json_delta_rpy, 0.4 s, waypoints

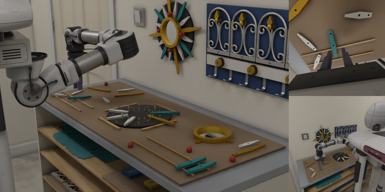R 506 380 72, -1 -1 -100, 14 -99 1, 31. Base. Camera 9 -1401 569, 40 87 -29, 91 -42 -3

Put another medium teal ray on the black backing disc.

{"arm": {"position": {"x": -1.5, "y": 12.3, "z": -10.3}, "rotation": {"roll": 0.4, "pitch": -0.1, "yaw": 0.2}}, "base": {"forward": 0.1, "left": -0.1, "turn_left": 0.0}}
